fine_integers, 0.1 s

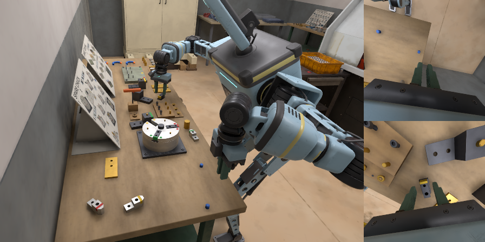R 374 -397 49, 1 -1 -100, 77 -64 1, 42. L 379 427 182, -1 0 -100, 1 100 0, 12. Base. Camera 672 862 661, -29 -80 -53, -95 29 8
37381,-39705,4857,28379,13291,36,4180,37924,42700,18203,-112,-31347,-49,1194,0,0,0

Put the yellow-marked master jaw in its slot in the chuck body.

37425,-39615,4057,28380,13291,36,4180,37925,42699,18204,-111,-31348,-47,1194,-3,1,0
